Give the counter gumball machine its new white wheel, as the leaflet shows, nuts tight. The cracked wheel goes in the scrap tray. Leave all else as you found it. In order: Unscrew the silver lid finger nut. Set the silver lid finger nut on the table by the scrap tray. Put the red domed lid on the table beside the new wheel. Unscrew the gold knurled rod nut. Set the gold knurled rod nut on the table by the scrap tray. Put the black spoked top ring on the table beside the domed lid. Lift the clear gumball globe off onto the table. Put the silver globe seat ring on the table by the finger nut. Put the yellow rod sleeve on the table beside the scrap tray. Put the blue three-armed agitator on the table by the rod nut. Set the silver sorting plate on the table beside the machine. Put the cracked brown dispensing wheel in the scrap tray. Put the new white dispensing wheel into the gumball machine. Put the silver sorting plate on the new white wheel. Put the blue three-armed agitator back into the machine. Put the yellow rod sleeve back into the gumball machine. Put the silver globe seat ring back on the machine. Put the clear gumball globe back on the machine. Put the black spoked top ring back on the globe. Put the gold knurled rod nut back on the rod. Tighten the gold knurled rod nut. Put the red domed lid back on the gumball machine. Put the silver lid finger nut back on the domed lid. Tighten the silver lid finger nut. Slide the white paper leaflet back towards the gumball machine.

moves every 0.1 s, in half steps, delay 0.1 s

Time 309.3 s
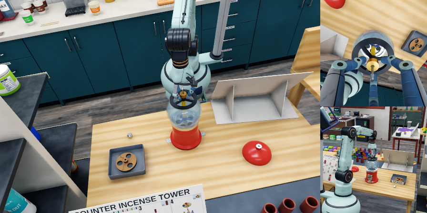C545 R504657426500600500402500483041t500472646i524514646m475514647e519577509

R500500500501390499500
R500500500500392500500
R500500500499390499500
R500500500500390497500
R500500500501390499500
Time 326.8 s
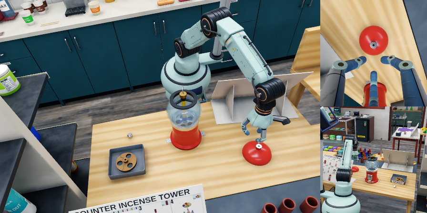C545 R579701397499600501421500438040t500472647i524514646m476514647e545608469

R517522494
R504508498499498499500
hold
hold
hold
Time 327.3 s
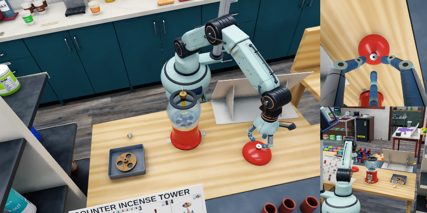C545 R584707395500600500425500434040t500472647i524514646m476514647e548612467

R500516497
R500534497
R501542499
R500538500
R500532500
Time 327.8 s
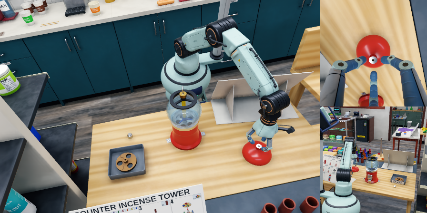C545 R584713394500600500425500434040t500472647i524514646m476514647e549615465

R500526500
hold
R500504500
hold
hold
hold
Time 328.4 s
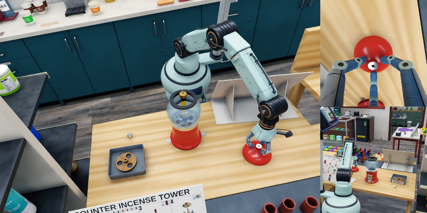C545 R584718394500600500425500434040t500472647i524514646m476514647e549617464

Rt500506500i496498501m505497500
hold
Rt500506500i496498500m505497500
Rt500506500i494497500m505497500
Rt500506500m505497500
Rt500506500i495497500m505497500
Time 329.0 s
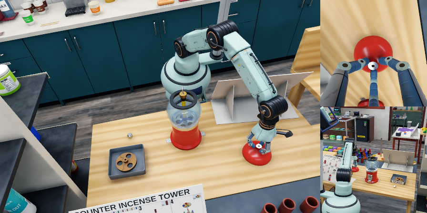C545 R584718394500600500425500434023t500481647i518510647m483510647e549617464

Rt500500499i494497499m505497499
Ri494497499m501499499
Rt500510496i490494495m510493495
Rt500519492i481489488m520488488
Rt500519491m521488487
Rt500516492
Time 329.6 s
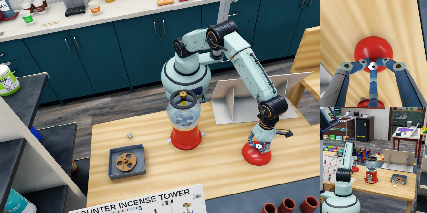C545 R584718394500600500425500434017t500484646i514508647m485509647e549617464

R500488500
R500466500
R497438500
R492414503
R486398506t500518491i480489487m523486485
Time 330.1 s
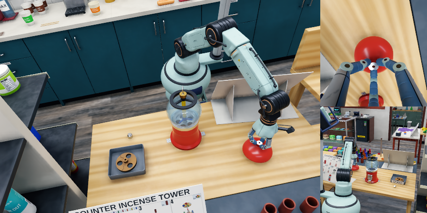C545 R584709394500600500425500434017t500484646i514508646m485509647e548614465

R478398509500502500500t500520490i477488485m525484483
R468398511t500522488i475486482m527483480
R462398514t500521488
R457400517
R452404518m527483481
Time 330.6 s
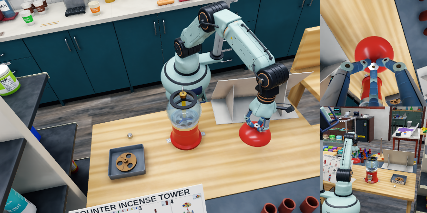C545 R574679398500600499424500435016t500485646i513508646m485509647e540599476

R450406518501502501500
R447408521
R441410522
R437416523500502500500
R436418525
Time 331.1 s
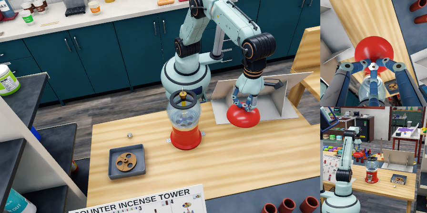C545 R559654404500600499423500436016t500485646i513508646m485509647e532589487

R430420528
R427426528
R423432529i476487483
R419438531503502500500
R413444534
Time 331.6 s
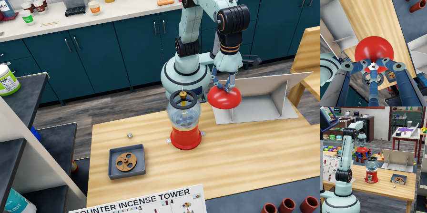C545 R541636411500600499423500436016t500485646i513508646m485509647e526583495

R408454534
R405464537
R402476537
R405492537500502500500
R416506531
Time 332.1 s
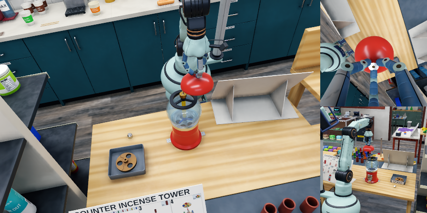C545 R516627421501600500423501437016t500485646i513508646m485509647e520579505

R438516524
R462516514
hold
R497502500500500503500
hold
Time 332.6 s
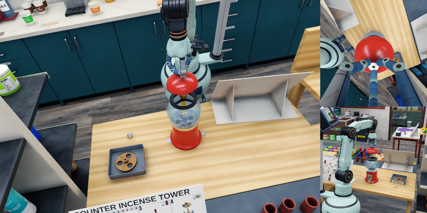C545 R504629426501600500422501437016t500485646i513508646m485509647e519577510

hold
hold
R500518500501500499500
R500540500t499521489i475488483m527482480
R500552500504500498500
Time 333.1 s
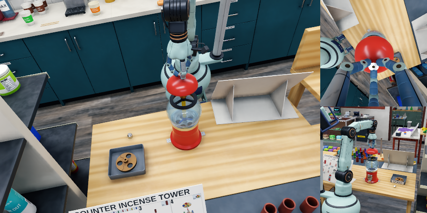C545 R504632425501600500422501437016t500485646i513508646m485509647e519577510

R503554500
R503544500501500499500t499521489
R501530501t499521489i476487484
R499522501t499521489
R500518500t499521489
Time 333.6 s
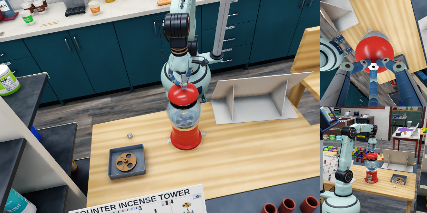C545 R505644425502600502422503437016t500485647i513508646m485509647e519577509

R500512500t499521488
Rt499521488
Rt499521488
Rt499521488m528483480
R499500501t499521488
R499506501t498521488i477487484
R499512501t498521488
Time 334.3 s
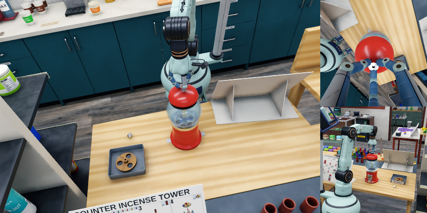C545 R505647425502600502422503437016t500485647i513508646m485509647e519577509

R500516500t498521488
R500516500t498521488m528483479
R499516499t498521488
R499514501t498521489m528483480
R499508501t498521489
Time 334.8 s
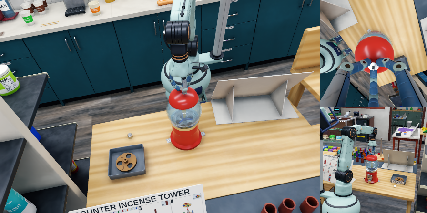C545 R505651425502600502422503437016t500485647i513508646m485509646e519577509

Rt498521488
Rt498521488m527483480
Rt498521488
Rt499516492i482491489m521486486
Rt500505498i493497497m508495497
Rt500499500i501500500m499500500
Rt500497500i502501500m497501500
Rt500495500i504502500m496502500
Rt500488500i510506500m490506500
Ri511507500m493504500
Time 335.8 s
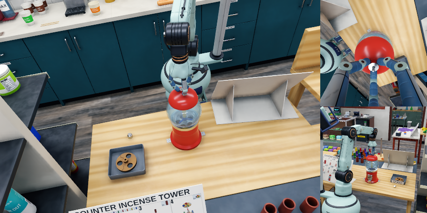C545 R504651426502600502422503437025t500480647i517509646m481511647e519577509

Rt500494500i508505500
Ri502501500
hold
Ri498499500
hold
R500494500
R500470500
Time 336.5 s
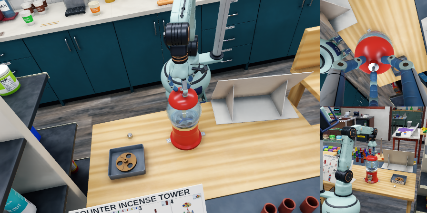C545 R504651426502600502422503437041t500471647i524514646m476514647e519577509

R499448499
R497446500
R492458500500498500500
R470482502500490500500
R442508506501484499500
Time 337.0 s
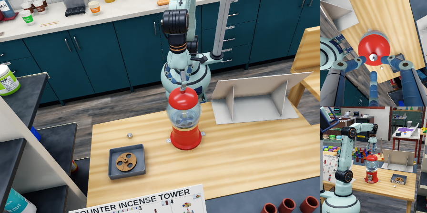C545 R503640426502600502423502436041t500471647i524514646m476514647e519577509

R418530508500476500500
R407548508500472500500
R408558510500470500500
R410564508499470501500
R414570510499470501500
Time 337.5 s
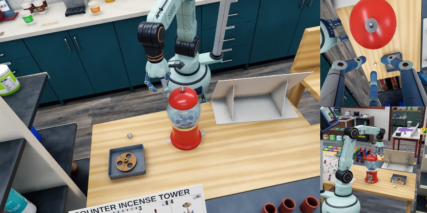C545 R478653428502600502443503418041t500471647i524514646m475514647e514579504

R417574510499470501500
R420578507499468501500
R422580507499468501500
R425582506499470501500
R429584508499470501500
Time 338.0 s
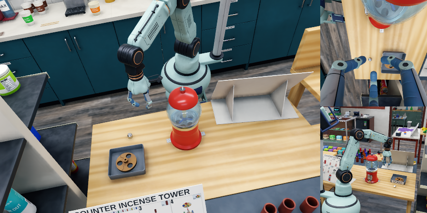C545 R456674430501600502469502405041t500471647i524514646m475514647e504584495

R432588508499470501500
R434590506499470501500
R437594506499470501500
R439594506497470500500
R445596506497470500500
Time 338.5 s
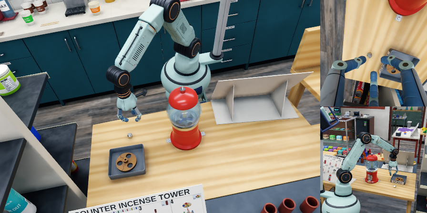C545 R438698432501600501497501400041t500471647i524514646m475514647e490593486

R452594504499472501500
R466578501499476501500
R480556501499484501500
R492530500499492501500
hold
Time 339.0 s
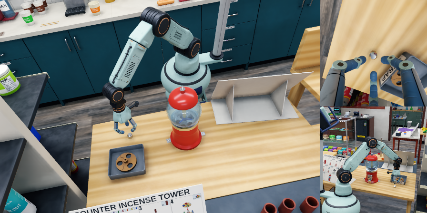C545 R430716433501600501515500401041t500471647i524514646m475514647e481602479

hold
hold
hold
R500500500500484500500
R500500500500468500500
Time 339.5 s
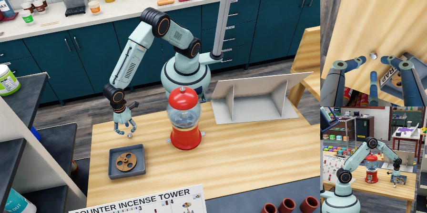C545 R430716433501600500516500401041t500471647i524514646m475514647e482602479

R500502500500462500500
R500502500499464501500
R500502500500462500500
R500500500500462500500
R500500500500462500500
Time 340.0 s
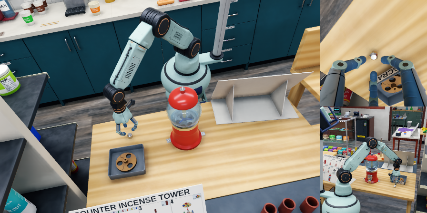C545 R430716433500600500553500415041t500471647i524514646m475514647e482602479

R500500500499462499500
R500502500499462499500
R500502500500464500500
R501502499500464500500
R501502499500462500500
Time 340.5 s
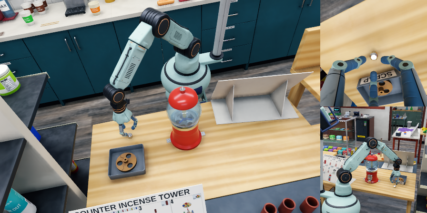C545 R430717433500600500579500438041t500471647i524514646m475514647e481602479

R500502500500462500500
R500500500500462500500
R500500500500464500500
R499500499500464500500
R499502499499462499500
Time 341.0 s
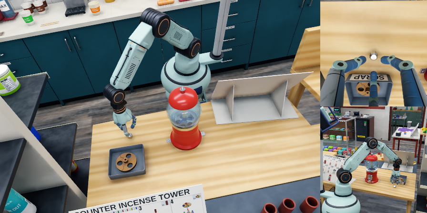C545 R430717432500600500594500466041t500471647i524514646m475514647e482603479

R500502500499462499500
R499502501499462501500
R500504500499464501500
R500510500500464500500
R500520500500466500500
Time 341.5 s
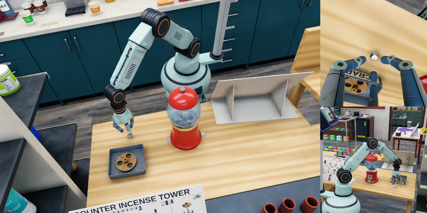C545 R430718432500600499600500501041t500471647i524514646m475514647e481603479

R500536500500476500500
R501548501
R500546500500498500500
R500538500
R500522500
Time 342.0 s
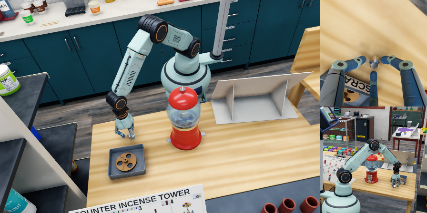C545 R430729432500600500599500515041t500471647i524514646m475514647e478608475

hold
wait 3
R501498501
R503496503
hold
hold
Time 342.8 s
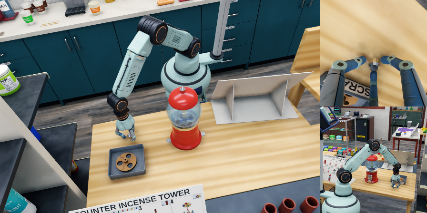C545 R430729433500600500599500515041t500471647i524514646m475514647e478608475

hold
Rt500506500i496498500m504497500
hold
Rt500506500i496498500m505497500
Rt500506500i496498500m505498500
Rt500506500i496498500m505498500
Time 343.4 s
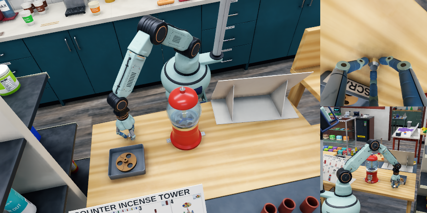C545 R430729433500600500599500515030t500478647i520512646m480511647e478608475

Rt500506500i496498500m505497500
Rt500500499i501500500m505497500
Rt500508496i492495496m509495495
Rt500515493i483490491m517490490
Rt500515493i482490490m516490490
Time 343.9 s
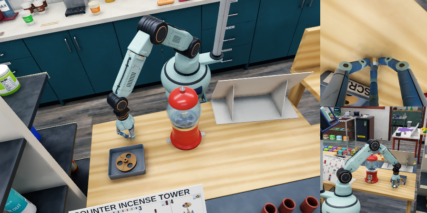C545 R430729433500600500599500515022t500482647i518510646m485510647e478608475

R500488500
R500468500i483490491
R501442501500496500500
R506416500500488500500
R516402498500480500500t500515493i482490491m517489490
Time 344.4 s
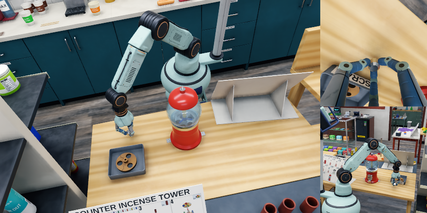C545 R431720433500600500598500518021t500483646i517510646m484510647e480605478

R525400496501478499500t500516492i480489489m519488488
R534402496501476499500t500518491i478487487m522487486
R539402496500476500500t500519490i477487486m523486485
R547406494499476499500
R552410494500476497500
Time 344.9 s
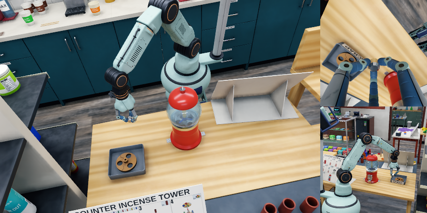C545 R439693432499600499592501538021t500483646i517510646m484509646e492592487

R558410494501476499500
R561412494501476499500
R565416492501474499500
R568420492501474499500
R571424492501476499500
